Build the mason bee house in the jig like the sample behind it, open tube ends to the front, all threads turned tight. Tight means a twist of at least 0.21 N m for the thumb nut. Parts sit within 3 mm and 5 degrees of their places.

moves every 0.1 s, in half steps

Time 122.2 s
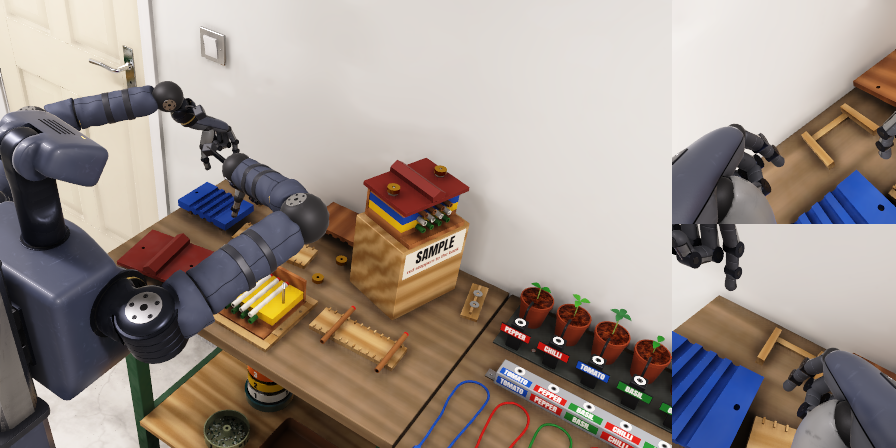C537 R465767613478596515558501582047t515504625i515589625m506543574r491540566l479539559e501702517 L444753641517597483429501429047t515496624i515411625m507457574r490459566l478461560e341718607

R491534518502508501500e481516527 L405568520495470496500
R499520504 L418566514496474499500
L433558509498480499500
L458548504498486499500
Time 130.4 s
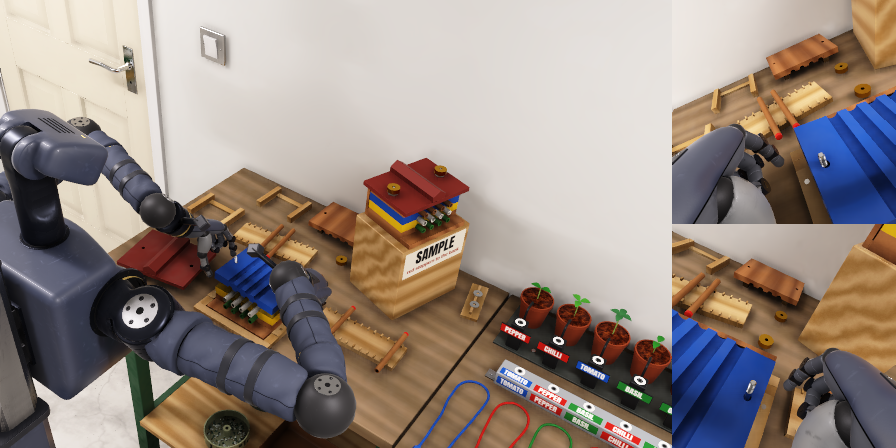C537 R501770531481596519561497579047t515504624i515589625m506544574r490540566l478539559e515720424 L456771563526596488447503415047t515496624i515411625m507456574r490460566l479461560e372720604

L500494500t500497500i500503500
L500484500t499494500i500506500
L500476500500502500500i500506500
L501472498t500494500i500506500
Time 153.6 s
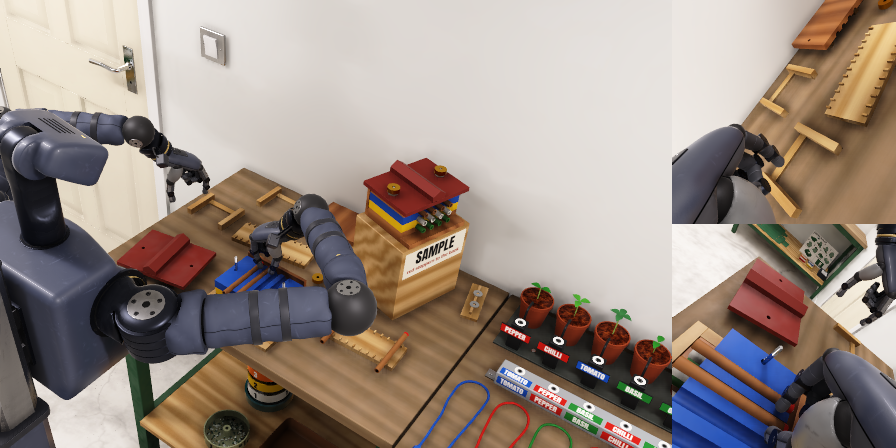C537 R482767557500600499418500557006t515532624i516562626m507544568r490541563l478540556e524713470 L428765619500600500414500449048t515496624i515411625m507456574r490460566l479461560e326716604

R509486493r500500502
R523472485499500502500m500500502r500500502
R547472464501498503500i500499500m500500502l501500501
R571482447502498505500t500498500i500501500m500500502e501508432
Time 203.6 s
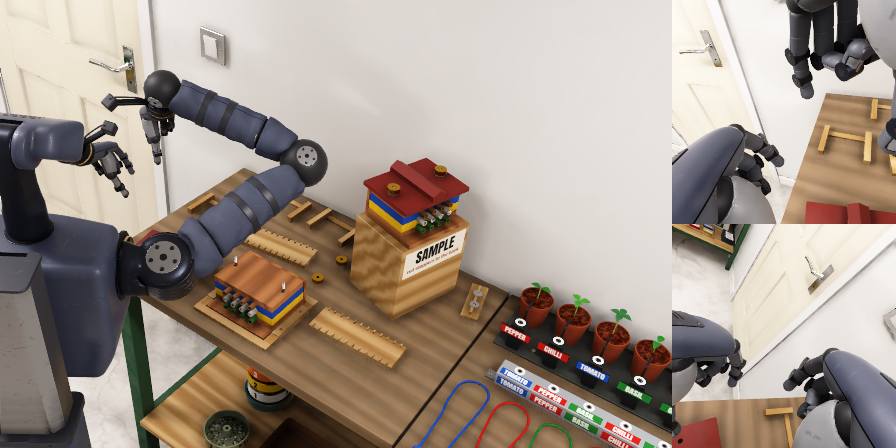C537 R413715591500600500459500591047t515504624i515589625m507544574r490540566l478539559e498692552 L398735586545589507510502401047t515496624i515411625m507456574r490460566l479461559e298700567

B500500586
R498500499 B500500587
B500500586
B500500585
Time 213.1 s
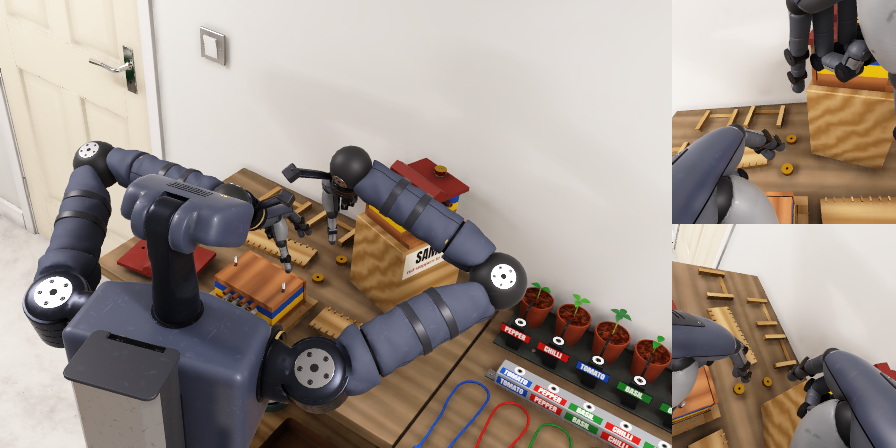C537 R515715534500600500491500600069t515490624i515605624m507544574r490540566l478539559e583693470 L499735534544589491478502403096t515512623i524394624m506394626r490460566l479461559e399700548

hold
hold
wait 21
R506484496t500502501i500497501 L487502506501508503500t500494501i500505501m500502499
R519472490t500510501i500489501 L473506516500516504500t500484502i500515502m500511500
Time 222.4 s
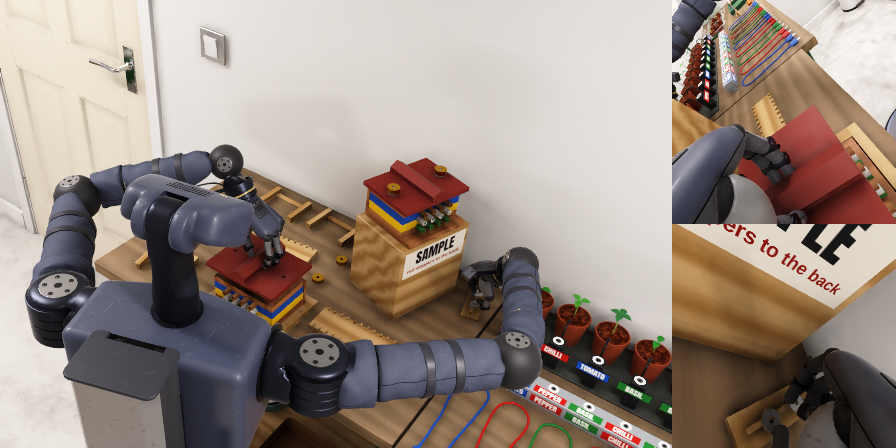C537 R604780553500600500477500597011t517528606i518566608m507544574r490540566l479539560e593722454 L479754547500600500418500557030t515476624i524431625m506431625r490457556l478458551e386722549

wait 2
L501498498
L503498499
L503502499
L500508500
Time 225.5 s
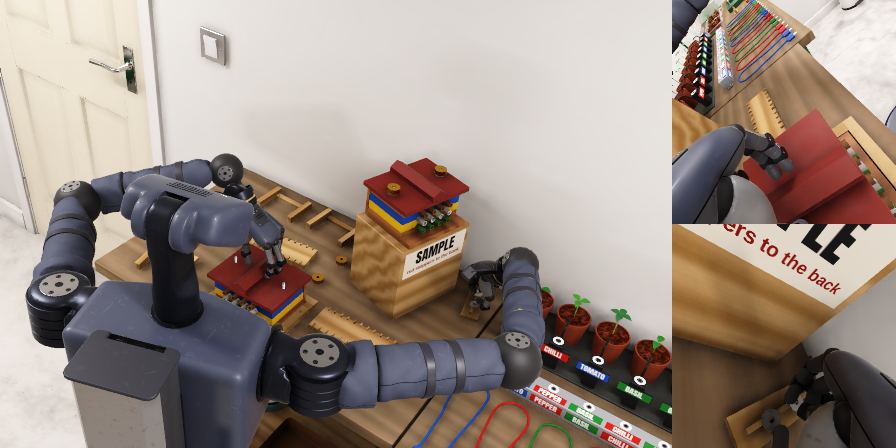C537 R604780553500600500477500597011t517528606i518566608m507544574r490540566l479539560e593722454 L479758547500600500418500557046t515484624i524423625m506423625r490459564l478461558e386725549

L492426521500494500500r500500502
L482442542500488500500
L475472561500484500500t500497500i500503500m500503500r500501501
L466508579500478500500t500494500i500502500
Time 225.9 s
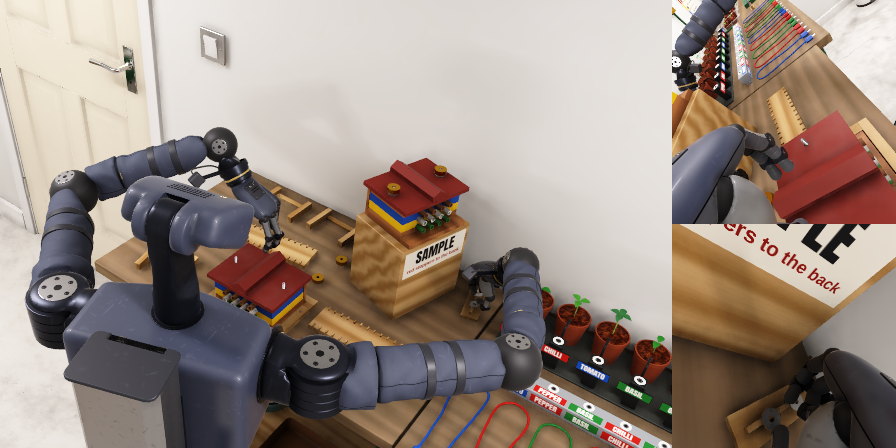C537 R604780553500600500477500597011t517528606i518566608m507544574r490540566l479539560e593722454 L476746555500600500413500550045t515483624i524423625m506423625r490459566l478461559e384719549

L463534589500476500500t500498500i500502500
L464546591500476500500t500494499i500503500m500503499e481518495
L465546589500476500500t500501500i500501500m501500500e486510497
L464542591502474501500m500499500
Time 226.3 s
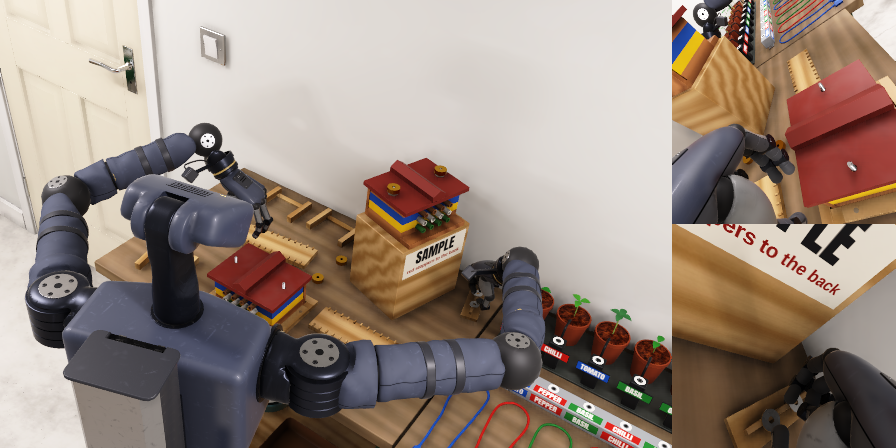C537 R604780553501600500477500597011t517528606i518566608m507544574r490540566l479539560e593722454 L468754575500600499406500534036t515478624i524427625m506427625r490460566l478461559e380722548

L462538592502474501500
L466532588502476501500
L470528576500478500500
L479524552500484500500
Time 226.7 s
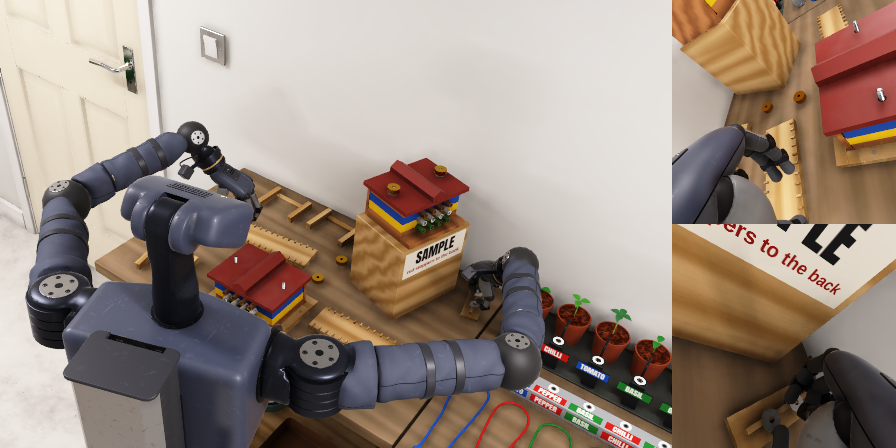C537 R604780553501600500477500597011t517528606i518566608m507544574r490540566l479539560e593722454 L461762593500600499401500516040t515480624i524426625m506425625r490460566l478461559e381725548

L489520530502492501500
L495512513
hold
hold
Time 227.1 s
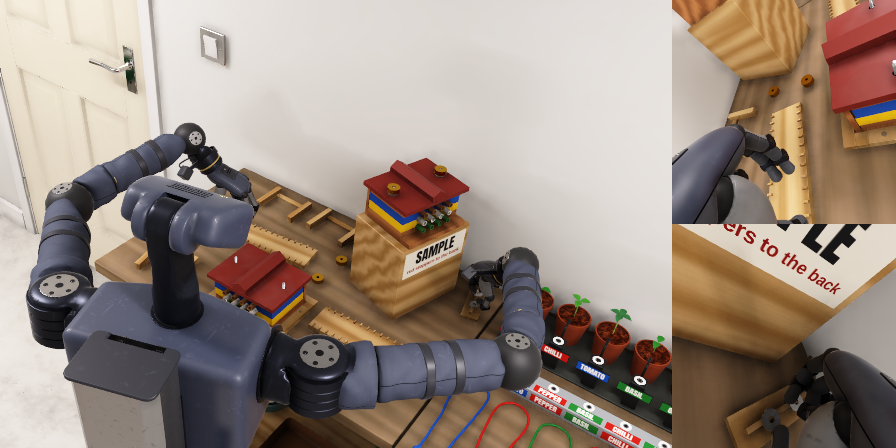C537 R604780553500600500477500597011t517528606i518566608m507544574r490540566l479539560e593722454 L459765597500600500401500513040t515480624i524426625m506425625r490460566l478461559e381726548

L500500500500498500500
hold
hold
R500506500
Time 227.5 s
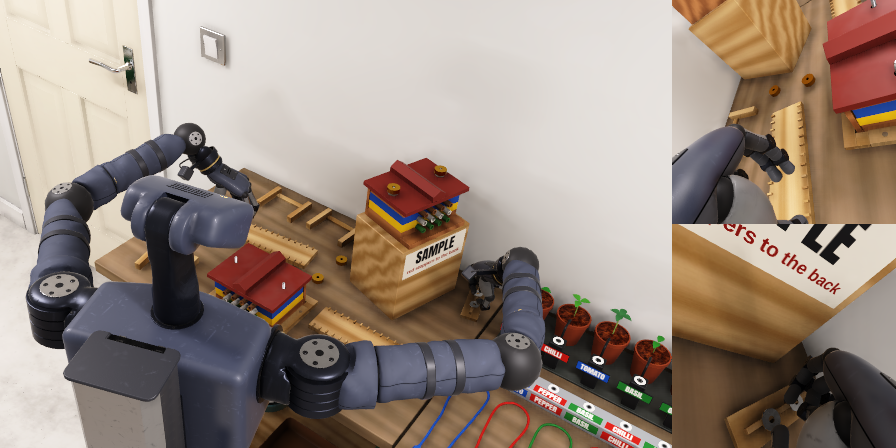C537 R604780553500600500477500597011t517528606i518566608m507544574r490540566l479539560e593722454 L459765597500600500401500512040t515480624i524426625m506425625r490460566l478461559e381726548

R497512501
R497516501
R500518500
R500516500
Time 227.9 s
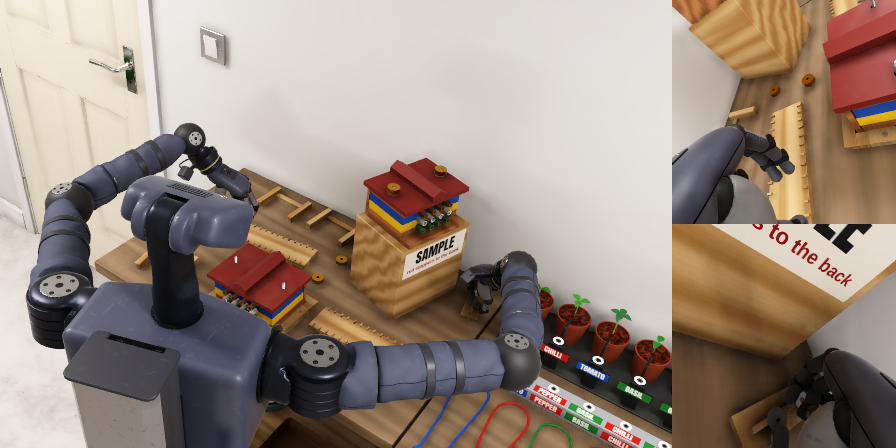C537 R604784553500600500477500597011t517528606i518566608m507544574r490540566l479539560e593724454 L459765597500600500401500512040t515480624i524426625m506425625r490460566l478461559e381726548

R500512500
hold
R500502500
hold
Rt500505500i500495500
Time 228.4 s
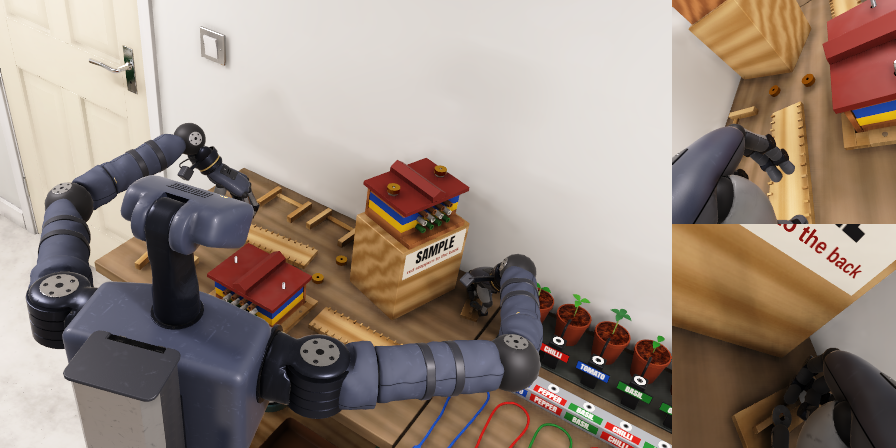C537 R604785553500600500477500597011t517528606i518565607m507544574r490540566l479539560e593724454 L459765597500600500401500512040t515480624i524426625m506425625r490460566l478461559e381726548

hold
hold
Rt500499500i500499500
R501502498499502502500t500500499i500497499m500500499r500500499l500500499
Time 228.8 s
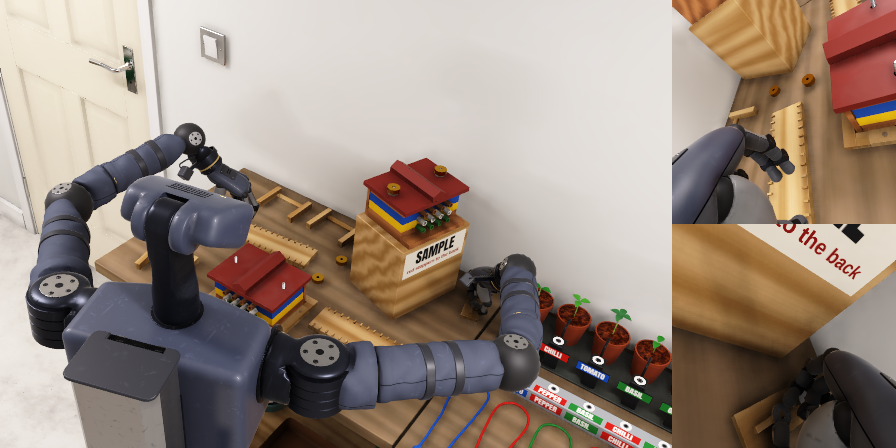C537 R604785553500600500477500597007t517531607i518562608m507544574r490540566l479539560e593724454 L459765597500600500401500512040t515480624i524426625m506425625r490460566l478461559e381726548

Rt501502498i501496498m500500497r500500497l500500497
R500492496500500500500l501500497
R496474488t500504499m500500497r500500497
R490454471i500496499m500500497r500500497l501501498
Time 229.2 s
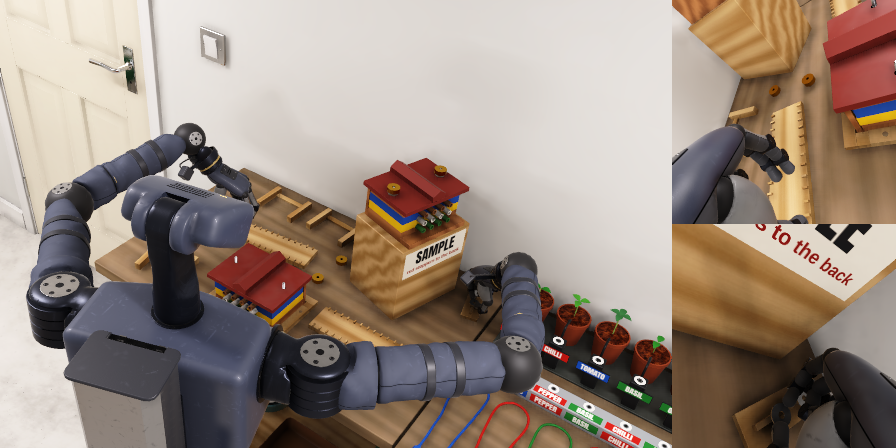C537 R603782551500600500477500597007t518531607i518562608m507544571r490540563l479539556e593723453 L459765597500600500401500512040t515480624i524426625m506425625r490460566l478461559e381726548

R481440446m500500497l500500498
R471436428m500500497r500500497l500500498
R461436420i501496498m500500497r500500497l500500498 L499498497
R451440418499502502500
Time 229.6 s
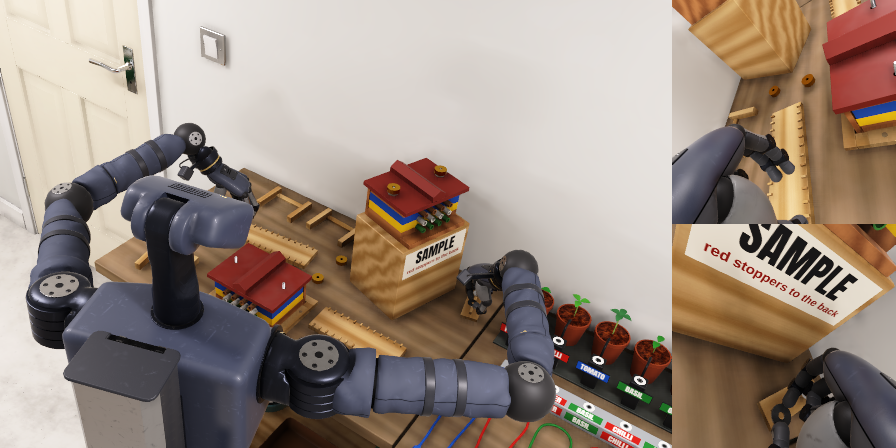C537 R597769536500600501478500597007t518531607i518562608m507544567r490540559l479539554e594721437 L459765597500600500401500512040t515480624i524426625m506425625r490460566l478461559e381726548

R442444421m500500497r500501498l500501499
R431448426
R424448434
R416450445m500501499r499501499l500501499
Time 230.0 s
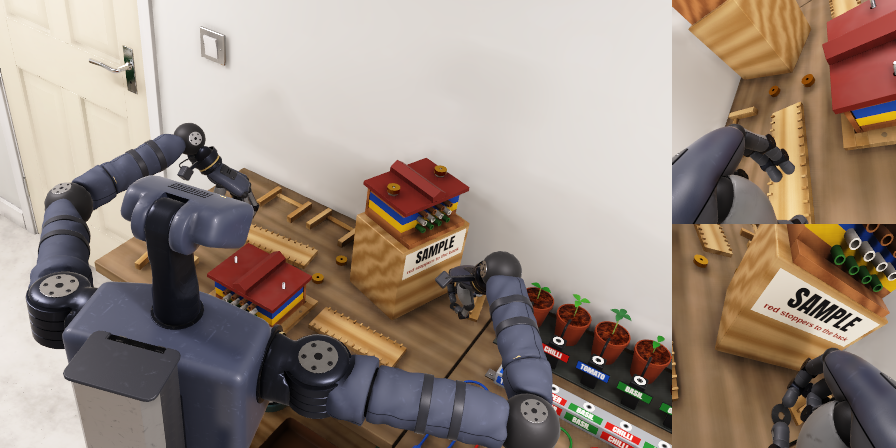C537 R582757521500600501478499598007t518531607i518562608m507544565r490541558l479540553e592721420 L459765597500600500401500512040t515480624i524426625m506425625r490460566l478461559e381726548

R406454459497502501500
R399458473
R396460487
R394464499500500500500
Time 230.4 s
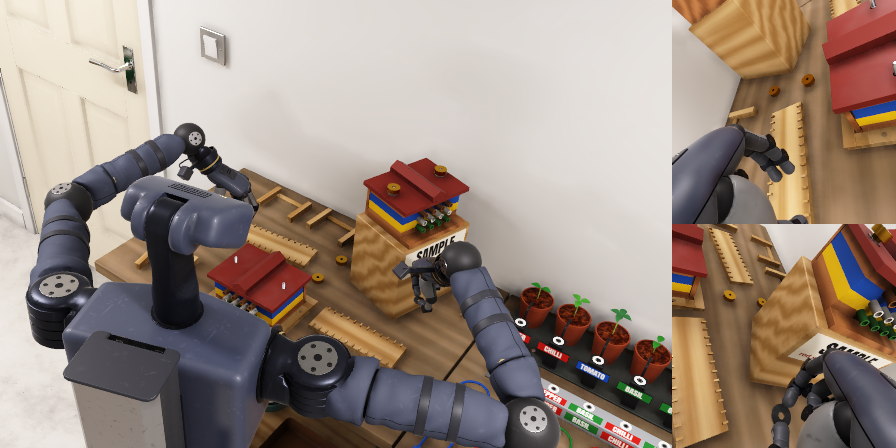C537 R561748515500600500480500598007t518531607i518562608m507545564r490542557l478541552e592721418 L459765597500600500401500512040t515480624i524426625m506425625r490460566l478461559e381726548

R391468511
R392472522e511474579
R393474529499502502500e510462595
R396476534
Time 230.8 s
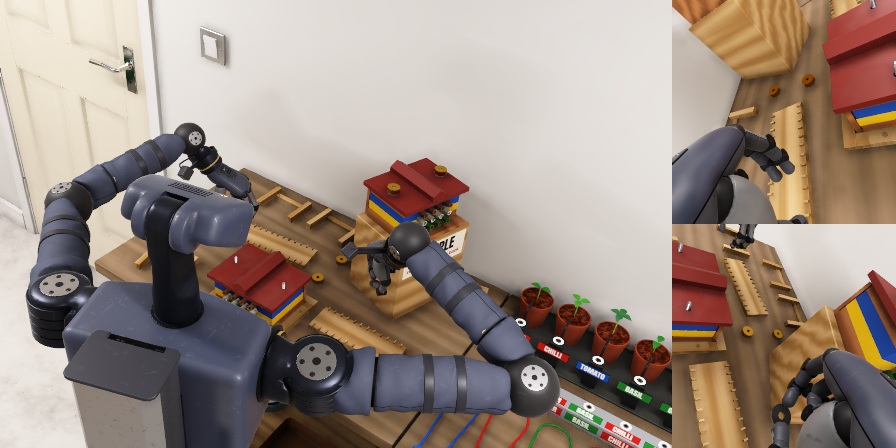C537 R538742520501600500480500598007t518531607i518562608m507545564r490542557l478541552e594715435 L459765597500600500401500512040t515480624i524426625m506425625r490460566l478461559e381726548

R396480538
R397484543
R396486545
R397490547e457456623
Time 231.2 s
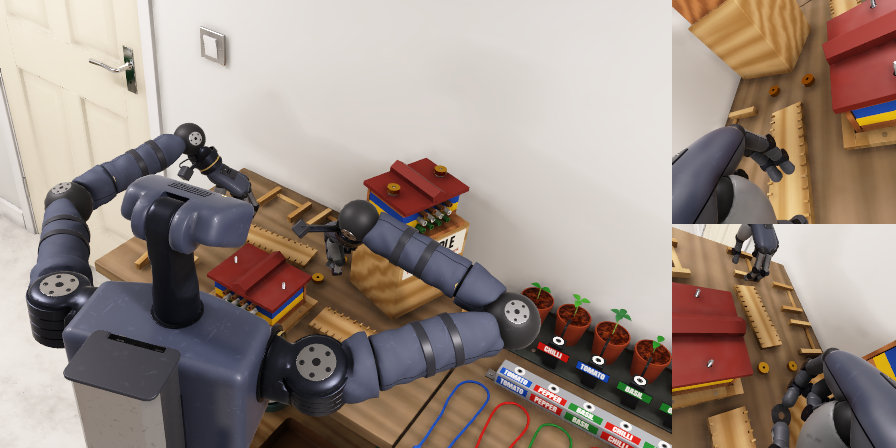C537 R515739529500600500480500598007t518531607i518562608m507545564r490542557l478541552e590706461 L459765597500600500401500512040t515480624i524426625m506425625r490460566l478461559e381726548

R398492550e446456617
R400496551
R400500551
R402506553
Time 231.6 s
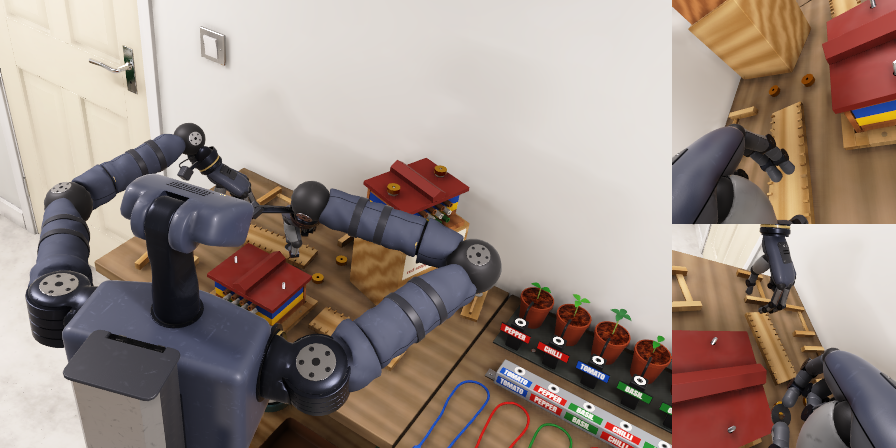C537 R494739540500600500481501598007t518531607i518562608m507545564r490542557l478541552e577699485 L459765597500600500401500512040t515480624i524426625m506425625r490460566l478461559e381726548

R403512556502502501500e419482587
R405522555
R410530554
R420544549
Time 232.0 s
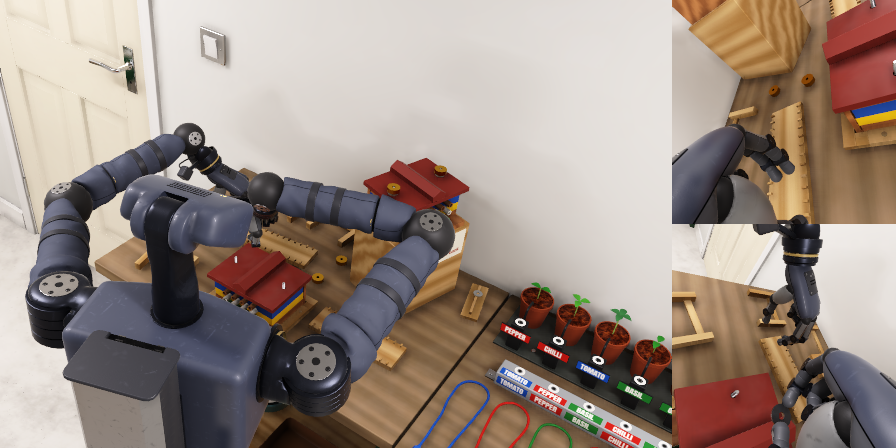C537 R474744552500600500481500598007t518531607i518562608m507545564r490542557l478541552e559697503 L459765597500600500401500512040t515480624i524426625m506425625r490460566l478461559e381726548

R438560541
R460562528
R480552514e481520516
R494532504e493510506
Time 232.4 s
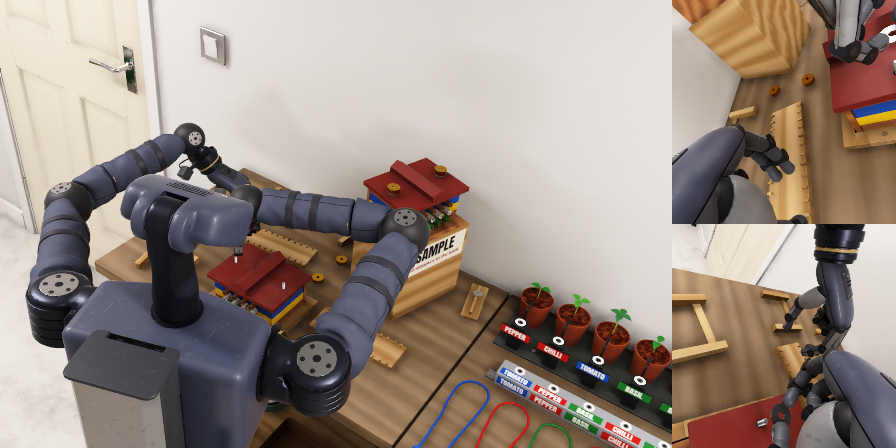C537 R466756557500600500481500598007t518531607i518562608m507545564r490542557l478541552e549703511 L459765597500600500401500512040t515480624i524426625m506425625r490460566l478461559e381726548

R500512500
hold
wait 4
R501500498
hold
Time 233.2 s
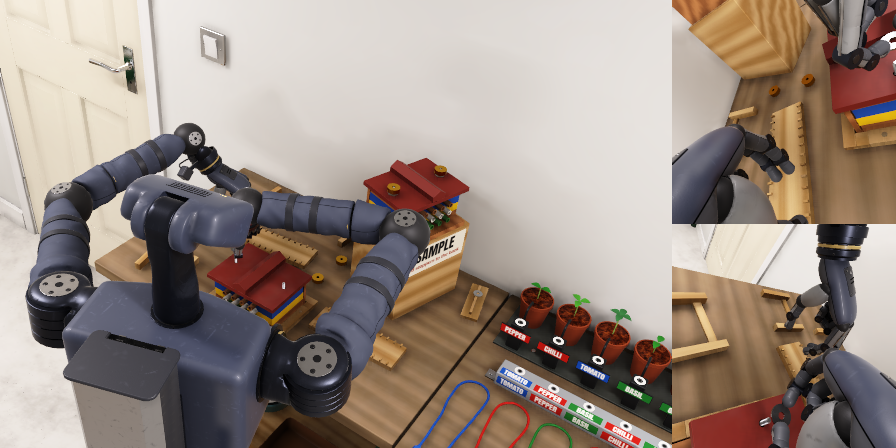C537 R466757557500600500481500598007t518531607i518562608m507545564r490542557l478541552e549703511 L459765597500600500401500512040t515480624i524426625m506425625r490460566l478461559e381726548

hold
hold
R502502501498500499500
R501504503496502500500
R501506503
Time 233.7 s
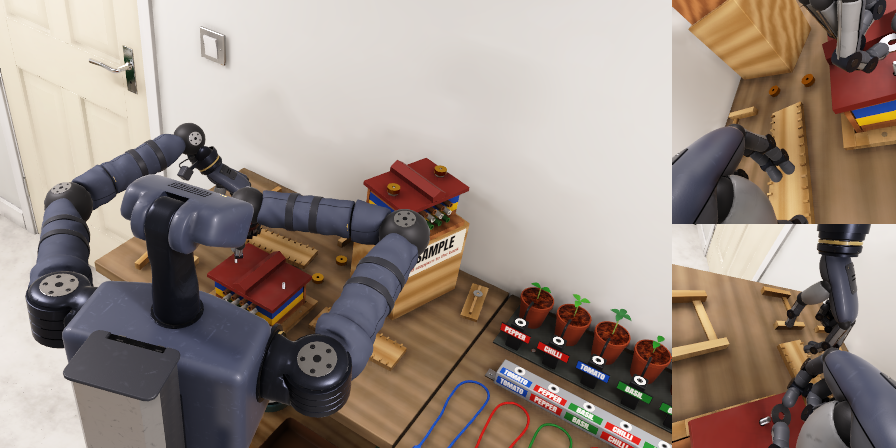C537 R466757557500600498482501598007t518531607i518562608m507545564r490542557l478541552e549704511 L459765597500600500401500512040t515480624i524426625m506425625r490460566l478461559e381726548

R501506503497500501500
R502508501
R500510500
R500512500
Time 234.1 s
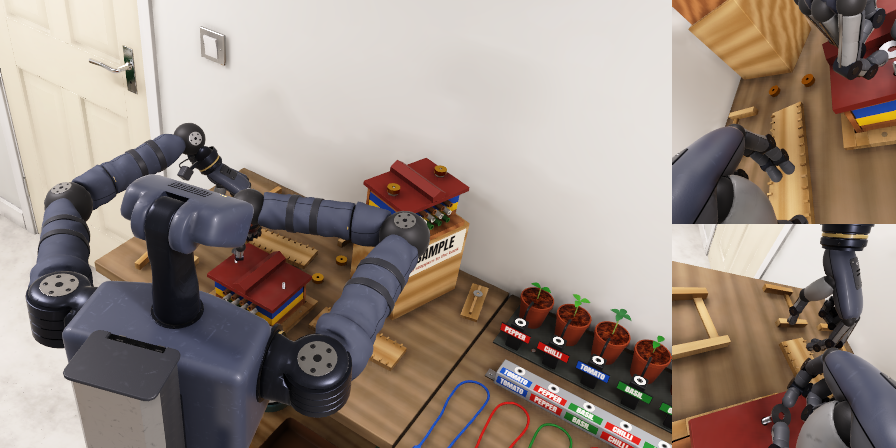C537 R466759557499600498482502598007t518531607i518562608m507545564r490542557l478541552e549705511 L459765597500600500401500512040t515480624i524426625m506425625r490460566l478461559e381726548

R498512499
R500510500
R500510500
R501510498
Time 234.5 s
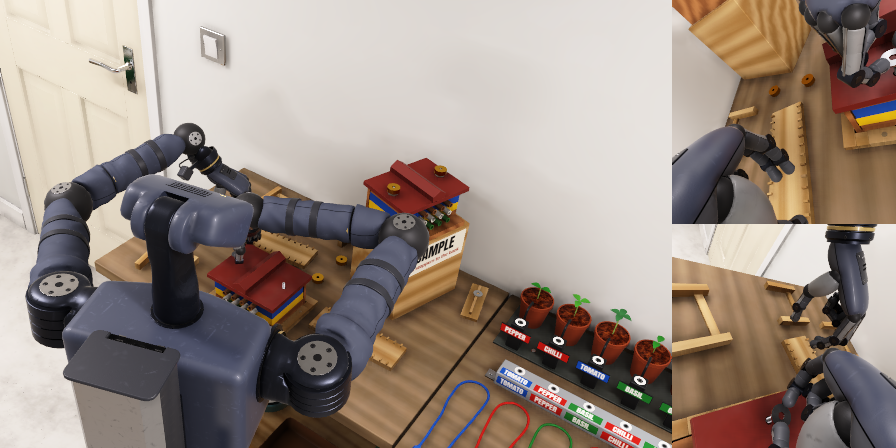C537 R466762557500600498482502598007t518531607i518562608m507545564r490542557l478541552e549706512 L459765597500600500401500512040t515480624i524426625m506425625r490460566l478461559e381726548

R499512497
R500512500
R500510500
R500510500
